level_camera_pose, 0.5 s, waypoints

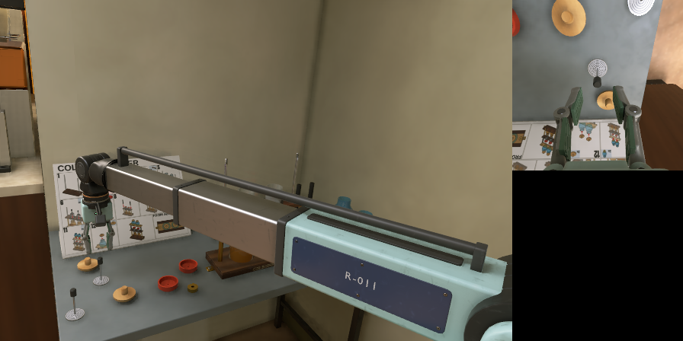R -389 554 899, 0 100 1, -87 0 -50, 42. Camera 1433, 3 32 95, 100 -9 0
R403638475500600501413500450042

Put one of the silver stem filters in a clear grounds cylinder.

R403647475500600500413500450042
